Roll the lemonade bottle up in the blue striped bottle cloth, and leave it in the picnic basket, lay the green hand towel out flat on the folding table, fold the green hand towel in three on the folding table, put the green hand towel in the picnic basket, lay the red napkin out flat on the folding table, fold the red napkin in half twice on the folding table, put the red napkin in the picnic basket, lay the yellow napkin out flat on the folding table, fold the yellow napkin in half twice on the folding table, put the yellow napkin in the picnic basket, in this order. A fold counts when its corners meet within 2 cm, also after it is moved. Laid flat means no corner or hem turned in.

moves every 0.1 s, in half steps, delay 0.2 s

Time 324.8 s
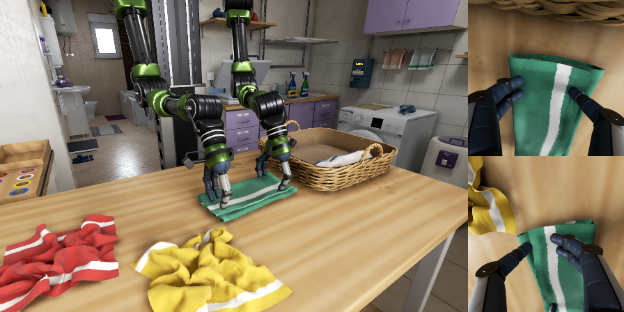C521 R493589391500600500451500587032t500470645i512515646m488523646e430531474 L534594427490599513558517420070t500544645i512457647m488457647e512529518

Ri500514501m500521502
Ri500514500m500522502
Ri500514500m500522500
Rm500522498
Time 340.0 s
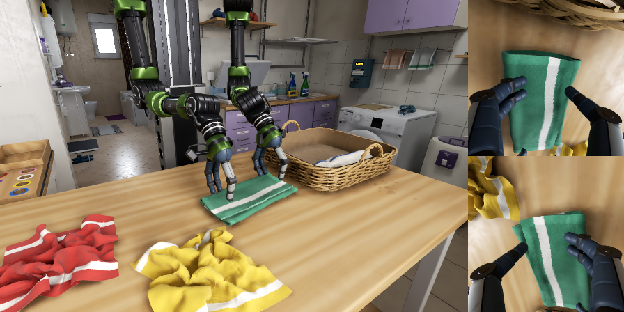C521 R496587395509599486449517584059t500462645i512537647m488540647e424534482 L533588425511599487562483423059t500539646i512462647m488463647e508533532

R507512503 L502510498
hold
hold
hold
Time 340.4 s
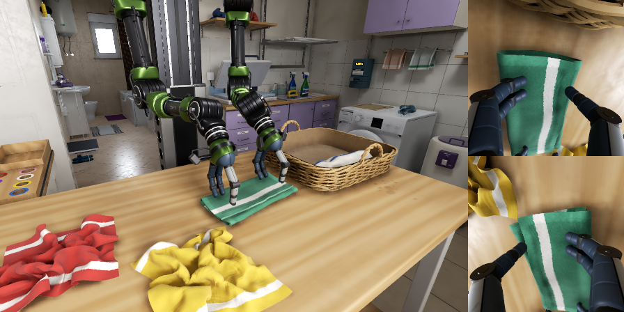C521 R498589395509599486449517584060t500461645i512538647m488539647e425533481 L533590424511598486562482424059t500539645i512462647m488462647e508533532

R498502502 L498502502
R498506502 L498506502
R498508502 L500508502
R500510502 L500508502
R500508502 L500508502
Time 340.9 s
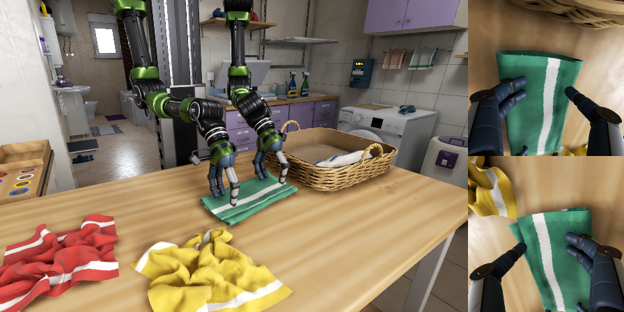C521 R498590395509599486449517584060t500461645i512538647m488538647e425533481 L533590424511598487562483424059t500539646i512462647m488462647e508533532

R500508502 L498508502
R498508502 L498508502
R498508502 L498508502
hold
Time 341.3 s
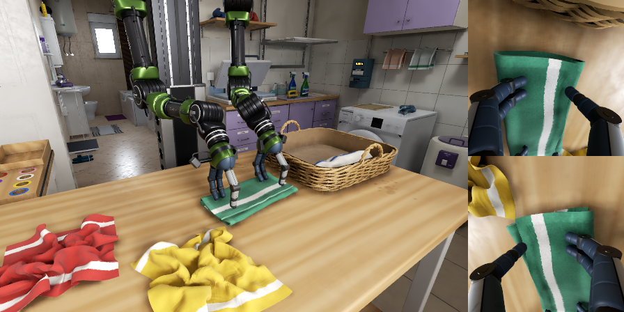C521 R498592395509599486449517584060t500461645i512538647m488538647e425533481 L533592425511598487562483424059t500539645i512462647m488462647e508533532

hold
hold
hold
R492500512498502500500 L495500507500502500500i500499500m500499500
R484500523498504500500i500501500 L490500514500504500500
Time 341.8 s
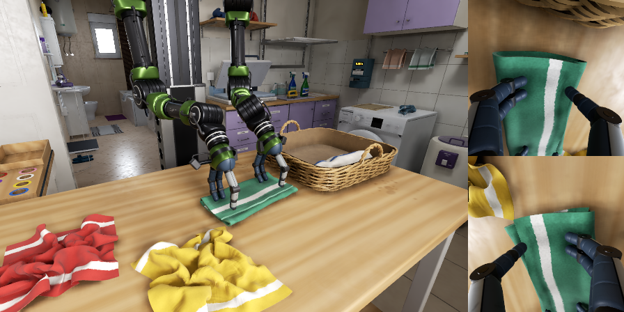C521 R498593395509599486449517584060t500461645i512538647m488538647e425533481 L533593425511598487562483424059t500539645i512463647m488463647e508533531

R477500532500506500500 L485500521500506500500
R474498537500506500500 L484498523500508500500
R474498537500506500500 L484498523500508500500
R474500537500506500500 L484500523500508500500
